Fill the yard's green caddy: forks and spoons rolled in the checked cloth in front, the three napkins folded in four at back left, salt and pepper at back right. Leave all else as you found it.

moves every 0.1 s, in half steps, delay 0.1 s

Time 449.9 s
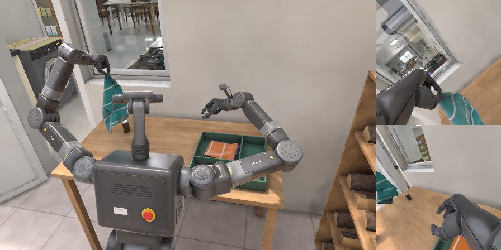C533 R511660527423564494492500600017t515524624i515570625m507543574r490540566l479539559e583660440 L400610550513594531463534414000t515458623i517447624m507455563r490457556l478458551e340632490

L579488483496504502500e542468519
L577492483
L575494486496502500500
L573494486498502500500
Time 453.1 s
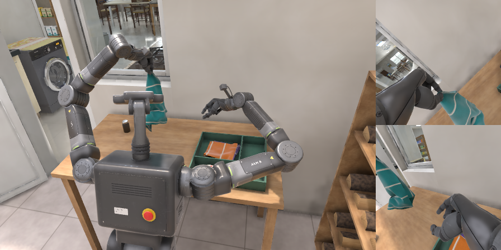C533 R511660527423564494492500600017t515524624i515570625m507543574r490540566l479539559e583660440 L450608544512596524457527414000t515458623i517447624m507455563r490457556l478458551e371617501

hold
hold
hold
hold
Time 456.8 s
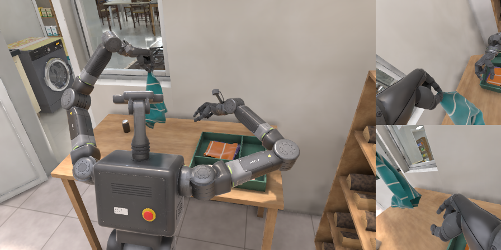C533 R499666530419558494493499600017t515524624i515570625m507543574r490540566l479539559e581663445 L450607545522597515421526445000t514458623i517447624m507455563r490457556l478458551e371624506

R470514507498500504500 L498494502500534500500
R472512504498500504500 L498494502500534500500
R472510504500500504500 L498494500500534500500
R472512504501500506500 L498496500500532500500e523500506
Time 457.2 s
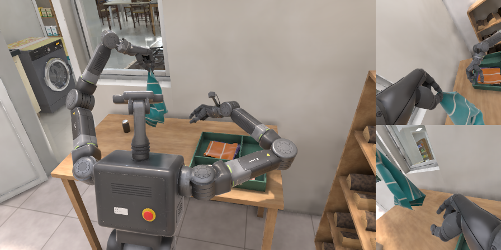C533 R494669531417555494493500600017t515524624i515570625m507543574r490540566l479539559e580664448 L450606546524596510410526464000t514458623i517447624m507455563r490457556l478458551e375625508

R472512504 L498496500500532500500
R474512504500502504500 L498496502500528500500
R476508504500502504500 L500494500500528500500
R478508504 L498494500500526500500
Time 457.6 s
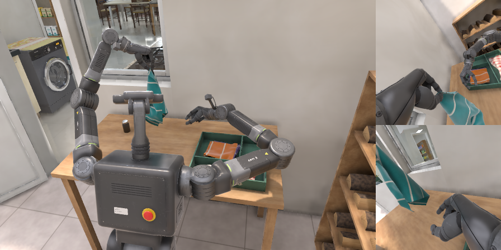C533 R489671532415553495493500600017t515524624i515570625m507543574r490540566l479539559e579664450 L450605546526597505405526481000t514458623i517447624m507455563r490457556l478458551e378625509

R480508504500500504500 L498494500500524500500
R482508502 L498496500502520500500
R484506501 L500496500502516500500
R488502501500500502500 L500496498500514500500
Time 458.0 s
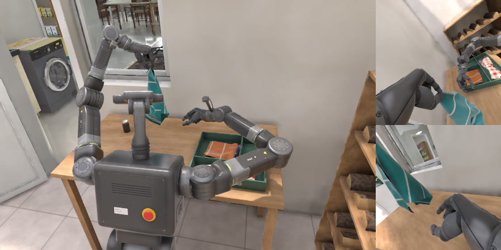C533 R485673533414551495494500600017t515524624i515570625m507543574r490540566l479539559e578665452 L450605546526596501404526497000t514458623i517447624m507455563r490457556l478458551e384624509

R492500501 L498496498500508500500
hold
hold
hold
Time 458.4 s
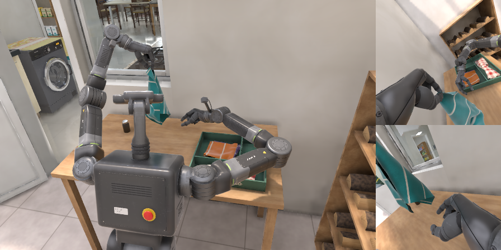C533 R484674533414550495494500600017t515524624i515570625m507543574r490540566l479539559e578666453 L450604546526596500404526503000t514458623i517447624m507455563r490457556l478458551e387623509

hold
hold
R498498498 L496500496
hold
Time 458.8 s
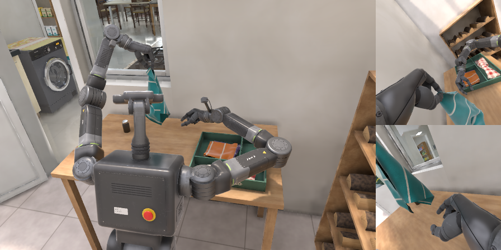C533 R484674533414550495494500600017t515524624i515570625m507543574r490540566l479539559e578666453 L450605546526597500404526503000t514458623i517447624m507455563r490457556l478458551e387623509

hold
hold
hold
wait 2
R490496499500504500500i500499500
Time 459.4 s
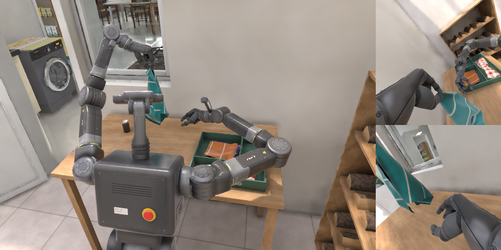C533 R484674533414550495494500600017t515524624i515570625m507543574r490540566l479539559e578666453 L450605546526596500404526503000t514458623i517447624m507455563r490457556l478458551e386623509

R480494500500506502500t500504500i501496500
R470492499500506504500t500501500i500499500
R464490499501508506500t500501500i500498500e491482517
R458490500501510506500t500506499i500493499m500500498r500500499l500500499
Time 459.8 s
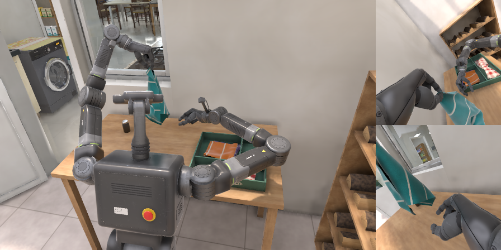C533 R479673534412548498498500600015t515526624i515568625m507543574r490540566l479539559e577664455 L450605546526596500404526503000t514458623i517447624m507455563r490457556l478458551e387623509

R454490500501512506500t500499500i500499500m500501500r500500501l501500500
R452492500501512506500t500505499i500495499m500501500r500500499l500500499
R448494500501514508500t500499501i500503501m500500501r500500501l500500501
R448496500499514508500
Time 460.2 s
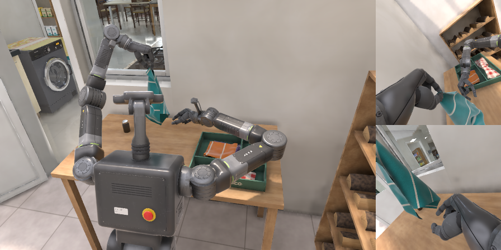C533 R470671535411544506506499600009t515529623i515564625m507544574r490540565l479539559e574661460 L449605546526596500404526503000t514458623i517447624m507455563r490457556l478458551e387623509

R446496501499514508500t500498501
R448496502501510506500
R450498502500506504500e471512541
R456500504
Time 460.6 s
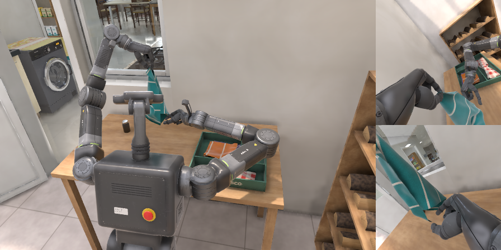C533 R461671535409541511512500599012t515528624i516566626m507543574r490540566l478539560e570664466 L449605546526597500404526503000t514458623i517447624m507455563r490457556l478458551e387623509

R460502503
R468504503
R474504502
R486502499
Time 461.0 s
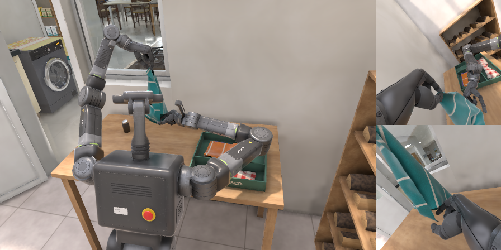C533 R454672536409540512513500599012t515528624i516566626m507543574r490540566l478539560e565665472 L449605546526596500404526503000t514458623i517447624m507455563r490457556l478458551e386623509

hold
hold
Rt500501500i500498500
Rt500506499i500494499m500500499r500500499l500500499
Rt500503500i500497500m499500500r499500500
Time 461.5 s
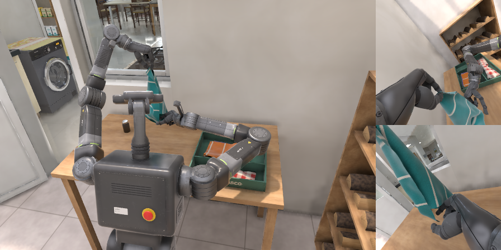C533 R453672536409541512513500599012t515528624i516566626m507543574r490540566l478539560e564666474 L449605546526596500404526503000t514458623i517447624m507455563r490457556l478458551e386623509

Rt500503499i500497499
Rt501506499i501493498m500500499r500500498l501500499
Rt500502500i500498500m500500501r501500500l501500501
Rt500502500i500497500m501500500l501500500
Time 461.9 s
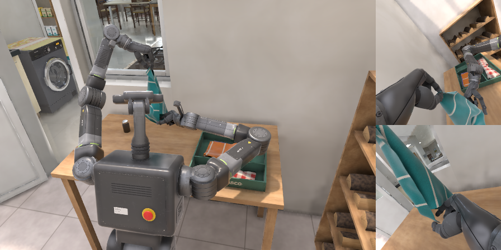C533 R453672536409541512513500599004t515533624i516560625m506543573r490540566l478539559e564666474 L449605546526596500404526503000t514458623i517447624m507455563r490457556l478458551e386623509

Rt500506498i501493498m500500498r500500498l500500498
Rt501512496i502487495m500500497
Rm500500497r500500497l501500497
Ri501494498m500500497r500500497l501501497
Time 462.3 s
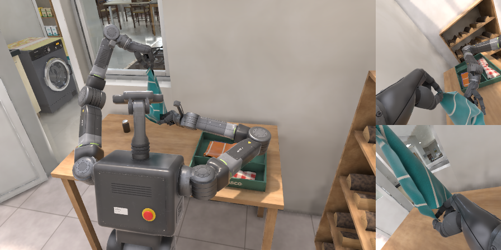C533 R453672536409541512513500599000t516539622i517553623m506543571r490540563l479539557e564666474 L449605546526596500404526503000t514458623i517447624m507455563r490457556l478458551e386623509

Rm500500497r500500497
Rm500500497r500500497l500500498
Ri501493498m500500497r500500497l500500498
Rt500508498m500500497l500500498
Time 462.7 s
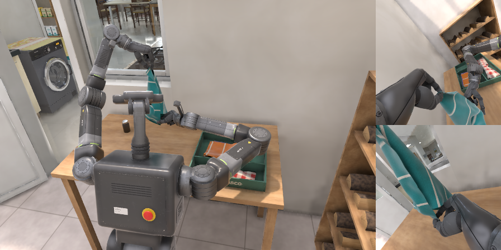C533 R453672536409541512513500599000t516539622i517553623m507544568r491540560l479540554e564666474 L449605546526596500404526503000t514458623i517447624m507455563r490457556l478458551e386623509

Rm500500497r500501498l500501498
Rt500509497i501492497m500500497r499501498
Rt500509497m500501498l500501499
Ri502491497m500501498r499501499l500501499
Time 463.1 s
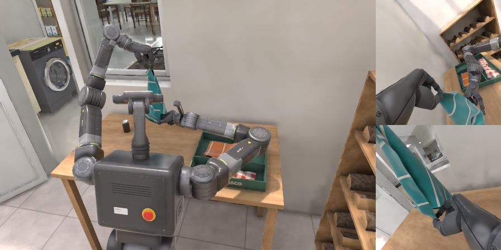C533 R453672536409541512513500599000t516539623i517553624m507544565r490541558l479541552e564666474 L449605546526596500404526503000t514458623i517447624m507455563r490457556l478458551e386623509

hold
R498498498t501510497r500502499
Ri501490496
hold
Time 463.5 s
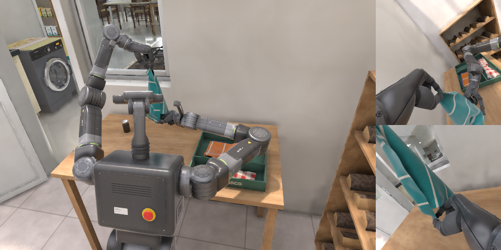C533 R453672536409541512513500599000t515540623i518553624m507545563r490542556l478542551e564666474 L449605546526596500404526503000t514458623i517447624m507455563r490457556l478458551e386623509

Rt501510497
Ri502489496
hold
R502496498t502510496 L498498498
